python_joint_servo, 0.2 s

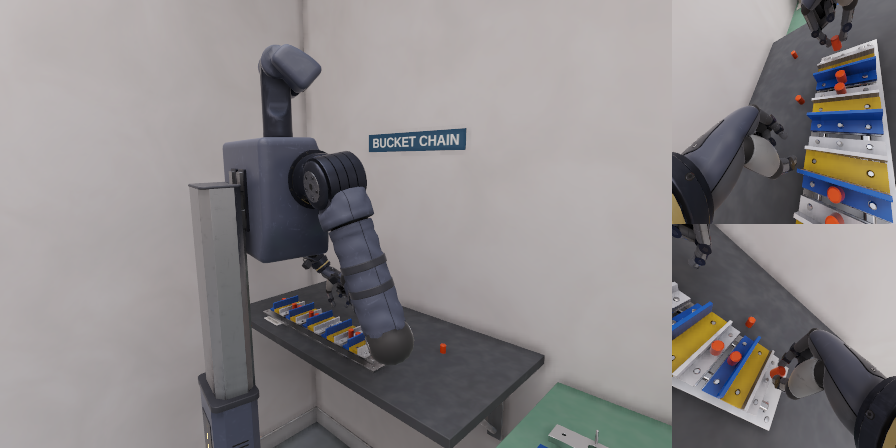R joints 9 21 -67 115 -16 -78 60, 339 0 88, 3 1 -100, 98 21 3, 5, tips 15 31 124, 16 59 125, 6 45 63, -11 43 56, -22 42 51. L joints 16 70 -65 117 32 -24 21, 357 240 90, 2 -2 -100, -72 69 -3, 17, tips 15 -25 124, 16 -70 125, 6 -43 74, -10 -40 66, -21 -40 59. Torso joints 913. Base. Camera -323 -890 617, 50 85 -18, 86 -51 -2
right.servo_j([0.155, 0.375, -1.175, 2.011, -0.284, -1.356, 1.039])
right.gripper.move(0.005)
right.move_thumb(0.015, 0.031, 0.124)
right.move_index(0.016, 0.059, 0.125)
right.move_middle(0.006, 0.045, 0.063)
right.move_ring(-0.011, 0.043, 0.056)
right.move_little(-0.022, 0.042, 0.051)
left.servo_j([0.282, 1.223, -1.134, 2.039, 0.551, -0.417, 0.359])
left.gripper.move(0.017)
left.move_thumb(0.015, -0.025, 0.124)
left.move_index(0.016, -0.070, 0.125)
left.move_middle(0.006, -0.043, 0.074)
left.move_ring(-0.010, -0.040, 0.066)
left.move_little(-0.021, -0.040, 0.059)
torso.move(0.913)
base.move(0.000, 0.000, 0.000)

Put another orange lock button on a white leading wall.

right.servo_j([0.134, 0.373, -1.174, 2.003, -0.305, -1.362, 1.061])
right.gripper.move(0.000)
right.move_thumb(0.018, 0.047, 0.119)
right.move_index(0.018, 0.044, 0.120)
right.move_ring(-0.011, 0.043, 0.055)
left.servo_j([0.623, 1.123, -1.409, 1.945, 1.013, -0.426, -0.174])
left.move_index(0.015, -0.070, 0.125)
left.move_ring(-0.010, -0.040, 0.065)
left.move_little(-0.022, -0.039, 0.058)
